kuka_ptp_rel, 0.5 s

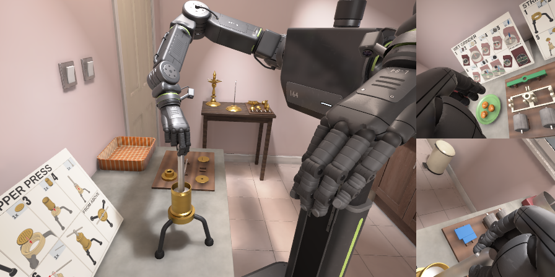R joints -66 146 45 102 149 -31 -68, 479 -75 309, 0 3 -100, 0 100 3, 10, tips 13 27 104, 20 51 105, 5 50 105, -9 36 47, -18 35 43. L joints 145 85 -129 124 80 -72 41, 453 344 463, 0 0 -100, -100 0 0, 81, tips 13 10 103, 18 -89 104, 3 -90 105, -11 -90 102, -24 -88 86. Torso joints 887. Base. Camera 669 479 599, -40 -82 -40, -91 42 4

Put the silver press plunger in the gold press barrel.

R: PTP_REL {A1 0.31, A2 0.44, A3 -0.82, A4 0.14, A5 1.20, A6 0.60, A7 -0.98}
R: GRIP(0.0)
L: PTP_REL {A1 -0.04, A2 0.10, A3 -0.03, A4 0.05, A5 -0.09, A6 0.03, A7 -0.03}
